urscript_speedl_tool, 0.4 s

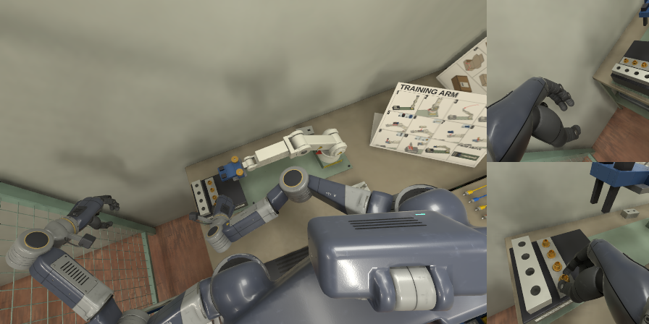R -236 952 230, -45 87 21, 42 0 91, 2, tips 16 35 124, 16 60 125, 7 45 62, -10 43 56, -22 42 51. L -512 702 144, 0 100 0, -10 0 -100, 34, tips 15 -22 124, 24 -71 125, 6 -71 125, -10 -40 66, -21 -39 60. Base. Camera 1065, -12 91 40, 99 13 0

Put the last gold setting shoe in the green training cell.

speedl(in_tool([-0.003, 0.004, 0.002, 0.00, -0.03, 0.00]), a=5) # right
rq_move(255) # right
set_thumb([0.000, 0.000, 0.000]) # right
set_index([0.000, 0.000, 0.000]) # right
set_middle([0.000, 0.000, 0.000]) # right
set_ring([0.000, 0.000, 0.000]) # right
set_little([0.000, 0.000, 0.000]) # right
speedl(in_tool([0.000, 0.000, 0.000, 0.00, 0.00, 0.00]), a=5) # left
rq_move(165) # left
set_thumb([0.000, 0.000, 0.000]) # left
set_index([0.000, 0.000, 0.000]) # left
set_middle([0.000, 0.000, 0.000]) # left
set_ring([0.000, 0.000, 0.000]) # left
set_little([0.000, 0.000, 0.000]) # left
set_base([0.000, 0.000, 0.000])
